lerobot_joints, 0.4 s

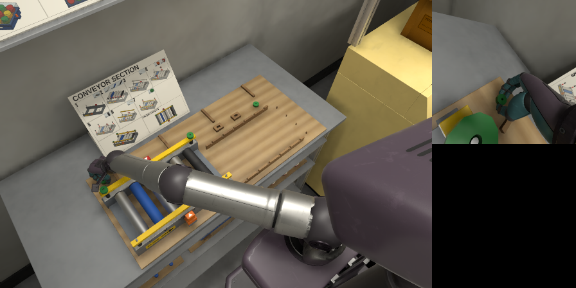R joints -35 92 -29 36 56 20 -29, 734 349 29, 3 2 -100, 89 45 3, 20, tips 15 29 124, 24 65 125, 6 63 125, -10 40 58, -21 40 53. Torso joints 876. Base. Camera 9 342 1130, 44 -33 -83, -61 -79 -1
{"j1.pos": -35.0, "j2.pos": 91.6, "j3.pos": -28.9, "j4.pos": 35.9, "j5.pos": 56.5, "j6.pos": 20.4, "j7.pos": -29.2, "grip.pos": 21, "thumb_x.pos": 15.1, "thumb_y.pos": 29.5, "thumb_z.pos": 124.0, "index_x.pos": 23.7, "index_y.pos": 65.3, "index_z.pos": 125.3, "middle_x.pos": 6.4, "middle_y.pos": 63.3, "middle_z.pos": 124.6, "ring_x.pos": -9.6, "ring_y.pos": 40.3, "ring_z.pos": 58.2, "little_x.pos": -21.3, "little_y.pos": 40.0, "little_z.pos": 52.9, "t1.pos": 876.2, "forward.pos": 0.0, "left.pos": 0.0, "turn_left.pos": 0.0}

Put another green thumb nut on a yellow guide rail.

{"j1.pos": -35.5, "j2.pos": 88.2, "j3.pos": -28.4, "j4.pos": 39.1, "j5.pos": 56.1, "j6.pos": 21.0, "j7.pos": -30.0, "grip.pos": 5, "thumb_x.pos": 16.2, "thumb_y.pos": 38.0, "thumb_z.pos": 121.9, "index_x.pos": 23.0, "index_y.pos": 59.5, "index_z.pos": 123.5, "middle_x.pos": 5.6, "middle_y.pos": 60.3, "middle_z.pos": 123.6, "ring_x.pos": -10.6, "ring_y.pos": 41.8, "ring_z.pos": 56.2, "little_x.pos": -21.1, "little_y.pos": 40.5, "little_z.pos": 52.0, "t1.pos": 876.2, "forward.pos": 0.0, "left.pos": -0.1, "turn_left.pos": 0.0}
